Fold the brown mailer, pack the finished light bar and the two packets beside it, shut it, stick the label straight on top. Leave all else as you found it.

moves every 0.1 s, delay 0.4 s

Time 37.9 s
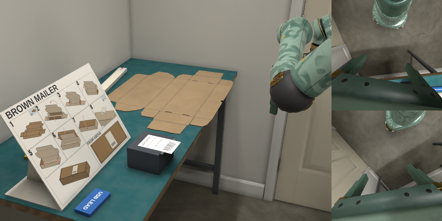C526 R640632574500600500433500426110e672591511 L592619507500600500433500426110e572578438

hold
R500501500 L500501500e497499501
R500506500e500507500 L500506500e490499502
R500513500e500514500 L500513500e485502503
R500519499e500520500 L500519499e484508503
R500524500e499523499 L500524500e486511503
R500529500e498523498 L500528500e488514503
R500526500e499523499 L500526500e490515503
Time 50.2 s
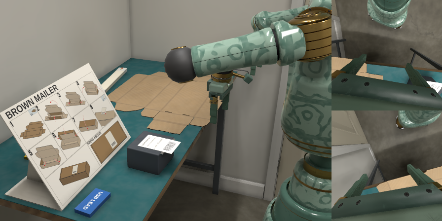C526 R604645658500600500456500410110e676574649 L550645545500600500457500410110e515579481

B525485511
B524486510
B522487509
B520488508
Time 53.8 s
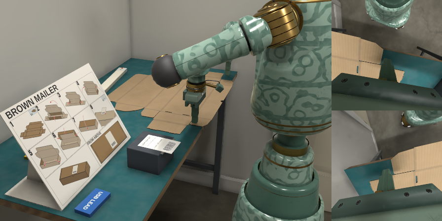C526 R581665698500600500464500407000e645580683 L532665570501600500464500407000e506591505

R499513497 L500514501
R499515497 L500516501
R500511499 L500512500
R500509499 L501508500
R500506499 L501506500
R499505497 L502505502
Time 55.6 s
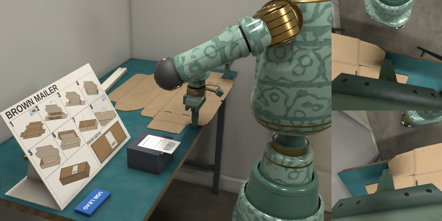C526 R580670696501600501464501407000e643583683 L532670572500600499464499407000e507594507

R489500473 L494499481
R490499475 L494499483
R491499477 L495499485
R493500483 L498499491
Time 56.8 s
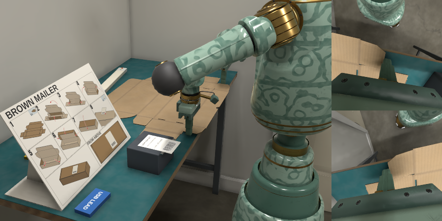C526 R573669679501600501464502407000e639587682 L526669555500600499464499407000e507591489

R494481482 L507480518
R492483477498500501500 L509481523
R490487473 L511485528
R488493470 L512492531
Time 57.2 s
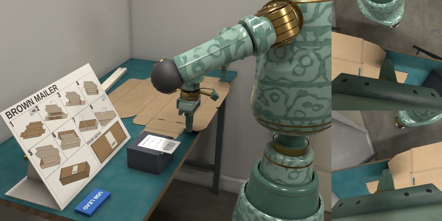C526 R573665678501600501464502407000e640584683 L526665556500600499464499407000e505588491

R488496472 L512499531
R489499472 L512501529501500500500
R489504472 L512505527
R490511474 L510512525
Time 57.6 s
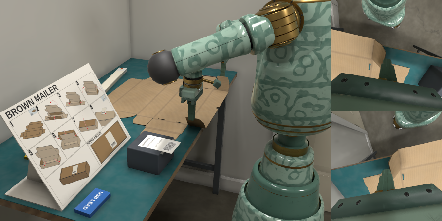C526 R571658670500600501464501407000e638584683 L528657563500600499464499407000e503585497

R492517481 L508518521
R495520486 L506519515
R497518490 L505518508
R498515493 L502515505
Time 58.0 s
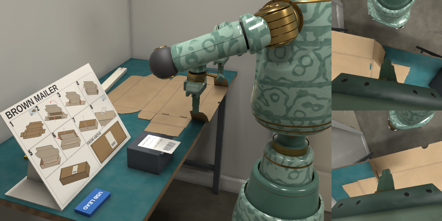C526 R566658659500600500464500407000e632588682 L533657575500600500464500407000e504587510

R498512496 L501512503
R500507498 L501507502
R502491502 L500491497
R503473507 L497473493
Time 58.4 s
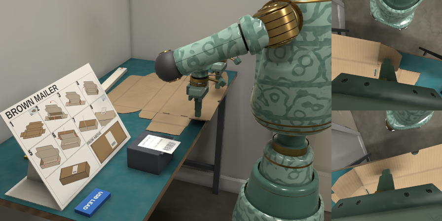C526 R563666652500600500464500407000e628594679 L536665582500600500464500407000e508592517

R503458514 L493458489
R502455520 L488455484
R497467537 L473467475
R491483553 L457483467
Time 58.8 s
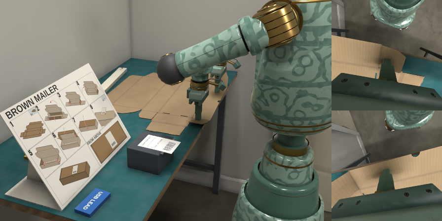C526 R563668652500600500464500407000e628595678 L536667582500600500464500407000e509594517

R487496563 L447496462e497493448
R487503565 L446504460
R492513564 L451514458
R497521561 L456522458
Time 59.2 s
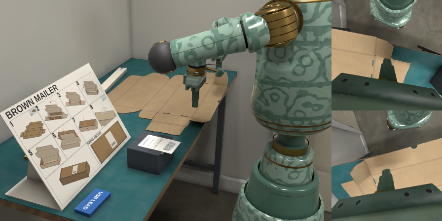C526 R563652661499600500464500407000e631586683 L530651575500600501464501407000e502583509

R501525554 L464525460
R502524545 L471523465
R503519534 L479518473
R502514524 L486513482
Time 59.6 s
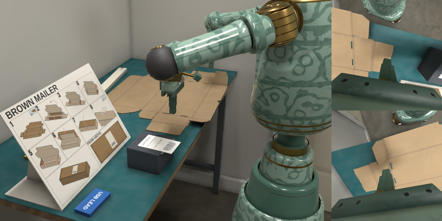C526 R558653687500600499464499407000e629585683 L509652559501600500464501407000e503581488

R501508514 L492507490
R500504507 L496503495
R500501502501500500500 L498501498
hold
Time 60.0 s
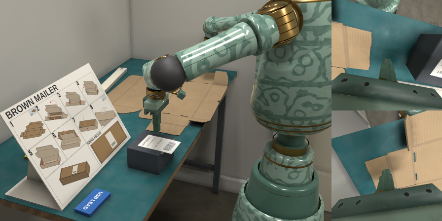C526 R559662706500600499464499407000e623589681 L496662545501600500464500407000e507583477

hold
hold
R506500494 L507500511
R511499487500499500500 L514500525
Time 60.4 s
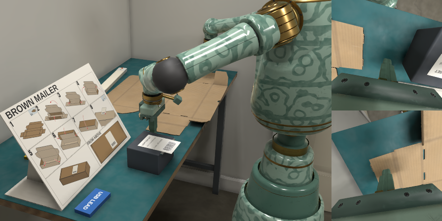C526 R559664710500600500464500407000e621590680 L494664542500600500464500407000e508583475

R516498482500498500500 L521501540500499500500
R518498479500498500500 L525501549
R518498478500498500500 L527502554500499500500
R516498479499498500500 L528501555500499500500
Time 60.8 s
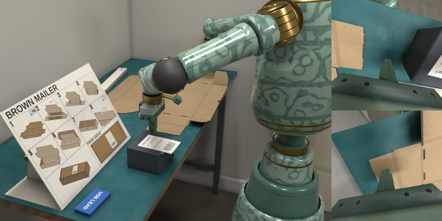C526 R559664709500600500464500407000e623589681 L494664543500600500465500407000e507584476

R512498482499498500500 L529501555500498501500
R509498484 L529501555
R506498485 L527501551501499500500
R504498485 L524501546
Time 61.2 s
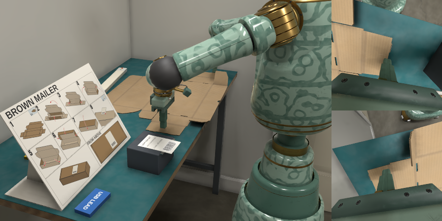C526 R566664701500600501467501406000e633587682 L504665562501600500466500406000e505588493

R503498485 L520502538501499500500
R502497486 L515503530
R500496486 L510508520
R497495486 L505512512
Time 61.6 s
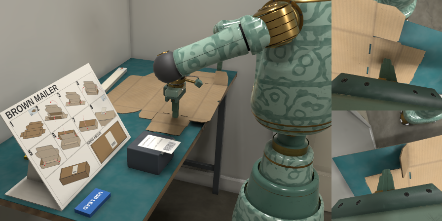C526 R570663694500600500468500405000e638585683 L515666585500600499468500405000e507592515

R496495486 L502512505
R495495485 L501509501
R495496486 L500506500
R495498487 L500507498
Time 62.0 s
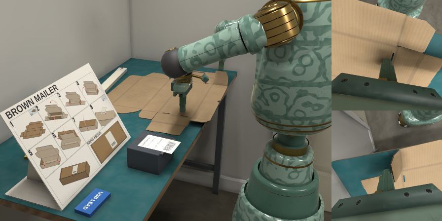C526 R571662688500600500468500405000e639584683 L522667598500600500469500405000e512594529

R496499484 L498507492500501500500
R497499480500501500500 L495507484
R498499478500502500500 L493507477499502500500
R497499477 L491507474
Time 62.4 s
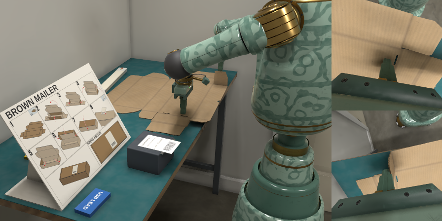C526 R569660682500600500468500405000e638584683 L522670599500600500469500405000e514595530

R497500478500501500500 L491507475
R497500479499502500500 L492507476498501500500
R498499480 L493507478498502500500
R498499482500501500500 L493507480
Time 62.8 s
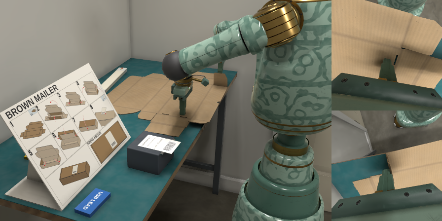C526 R568660675500600500467500406000e637586683 L521670596500600501467501406000e512595526

R498500487 L495507484
R499500493 L496507488
hold
hold
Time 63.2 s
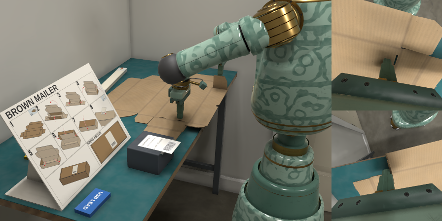C526 R567660667500600500465500406000e635587682 L518670588500600501465501406000e509595518

hold
hold
R499499499
hold
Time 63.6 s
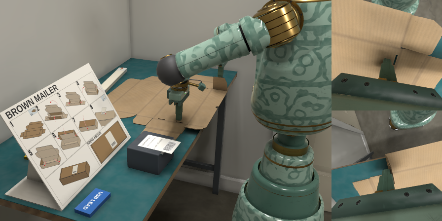C526 R567660663499600500465500406000e635588682 L517670585500600501465501406000e509595515

hold
R499499499
R497499497
R493499494500499500500 L499507495
R491501489 L500507497
R491506484 L500507498
R493511483 L500507499499500500500
R494514484
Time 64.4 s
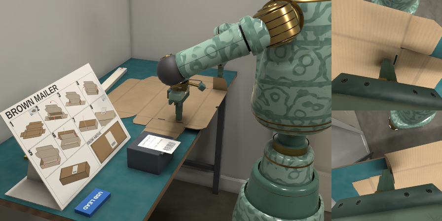C526 R566660663500600500465500406000e634589682 L517670585500600501465501406000e509595515

R495515488
R496515492
R498514495
R499511497
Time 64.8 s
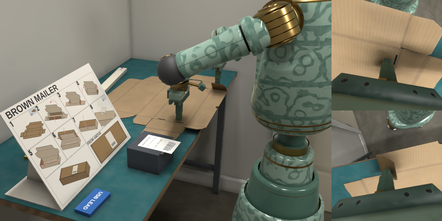C526 R563663656500600500466500406000e630592680 L517670585500600500465501406000e509594516

R500500500
R501483504
R502466508
R502454510
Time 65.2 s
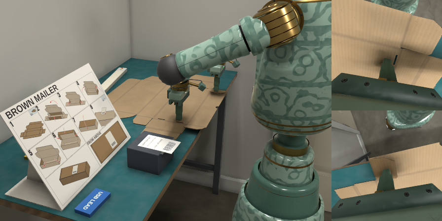C526 R562669653500600500466500406000e627596678 L517670585500600500465500406000e509594516

R495464502 L500500499
R483489487 L500488499
R480516480 L501477493
R487533485 L504473483
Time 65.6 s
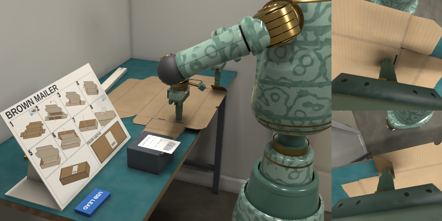C526 R563660655499600500466500406000e629593679 L517670585500600500465500406000e509594516

R496537492 L508479468
R499532495 L511488455
R500524497 L512494447
R500517498 L513496445
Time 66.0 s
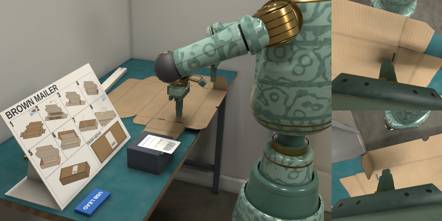C526 R557658651500600500466500406000e623592679 L518664584500600500465500406000e507592515

R500511499 L511502454499499500500
R500508500 L508513469
R500509500 L504522484
L501524494
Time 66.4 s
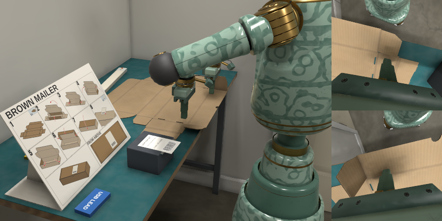C526 R556671649500600500466500406000e621600675 L523659563500600501465501407000e504587494

L500519499
L500511501
L499505501
hold
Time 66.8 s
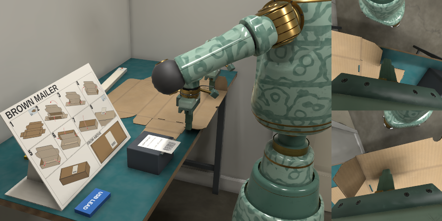C526 R556671649500600500466500406000e621600675 L525665554500600500465500406000e506589487

hold
hold
hold
hold
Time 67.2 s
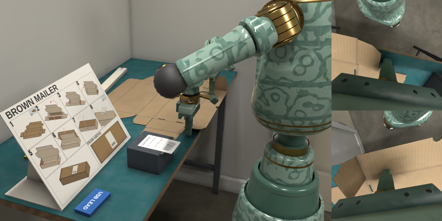C526 R556671649500600500466500406000e621600675 L525669554500600500465500406000e508592488

L499500501
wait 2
R500508499 L500500506
R500507499 L502499510
L502496509
L502492506
L502487508
L504484511
L505482515
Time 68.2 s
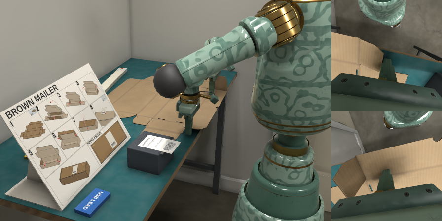C526 R556671649500600501466500406000e621600675 L526669556500600500466500406000e507593490

L506483518
L507485522
L509488526
L510493528
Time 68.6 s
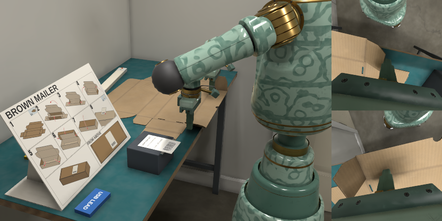C526 R556671649500600501466501406000e621600675 L527664559500600500466500406000e506590492

L510498529
L509504527
L508509524
L507514520
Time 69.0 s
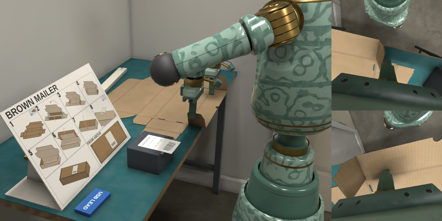C526 R556671649500600501466501406000e621600675 L530658567500600500465500406000e504588501

L506517516
L504517511
L503515507
L501513504
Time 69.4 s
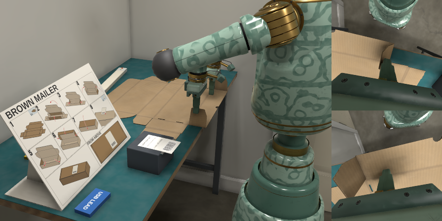C526 R556671649500600501466500406000e621600675 L534659578500600499466499406000e506590513

R500505499 L500509502
R500493499 L499492498
R500477499 L497473494
R500458500 L493458489
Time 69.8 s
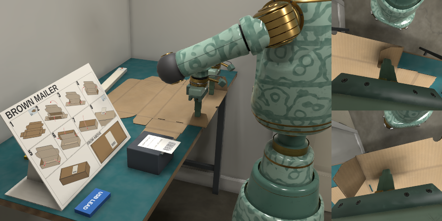C526 R556671649500600501466500406000e621600675 L536666583500600500465500406000e509594518

R501450504 L488454483
R501457521 L473465474
R500471540 L457481466
R500486555 L448495461
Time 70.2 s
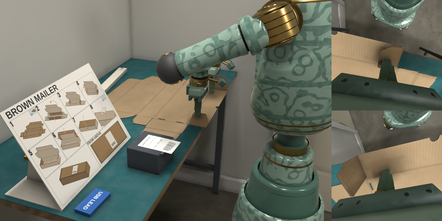C526 R556667649500600500466500406000e621598676 L535663583500600500466500406000e508593517

R500496563500500499500 L446502460
R501502566 L451513458
R501506566 L457522457
R502514563 L464527459
